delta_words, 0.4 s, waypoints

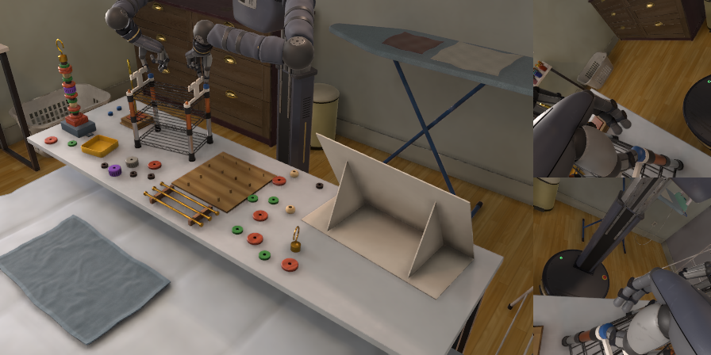R -400 730 1755, 0 100 0, 93 0 36, 28, tips 15 25 125, 23 68 125, 6 68 125, -10 41 64, -22 40 58. L -212 729 1676, 0 100 0, 37 0 -93, 28, tips 15 -25 125, 24 -68 125, 6 -68 125, -10 -40 66, -22 -39 59. Base. Camera 982, 0 57 82, 100 0 0

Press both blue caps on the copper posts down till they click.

R right 8 down 21 away 3 tipaway 0 open 1t500500500i500499500m500500500r500500501l500500501 L left 4 down 21 away 7 tipaway 0 close 1t500500500i500500500m500500500r500500500l500500500 B500500500
